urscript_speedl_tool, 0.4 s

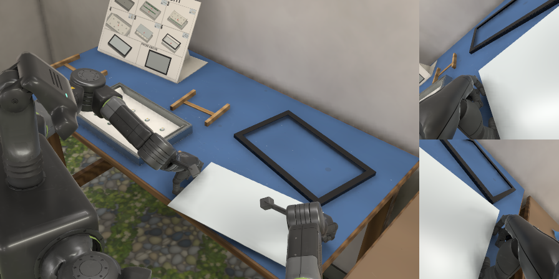R 248 967 786, 0 100 0, 56 0 83, 30, tips 16 16 107, 16 79 107, 6 44 74, -10 40 66, -21 40 59. L -59 968 992, 0 100 0, -56 0 -83, 30, tips 16 -16 107, 16 -79 108, 7 -43 74, -10 -41 66, -22 -39 60. Base. Camera 971, 0 63 78, 100 0 0

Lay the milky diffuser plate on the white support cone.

speedl(in_tool([0.008, -0.001, 0.001, 0.00, 0.00, -0.01]), a=5) # right
rq_move(174) # right
set_thumb([0.003, -0.003, 0.000]) # right
set_index([0.000, 0.000, 0.000]) # right
set_middle([0.000, 0.000, 0.000]) # right
set_ring([0.000, 0.000, 0.000]) # right
set_little([0.000, 0.000, 0.000]) # right
speedl(in_tool([0.008, 0.000, 0.000, 0.00, 0.00, 0.00]), a=5) # left
rq_move(175) # left
set_thumb([0.000, 0.000, 0.000]) # left
set_index([0.000, 0.000, 0.000]) # left
set_middle([0.000, 0.000, 0.000]) # left
set_ring([0.000, 0.000, 0.000]) # left
set_little([0.000, 0.000, 0.000]) # left
set_base([0.000, 0.000, 0.000])
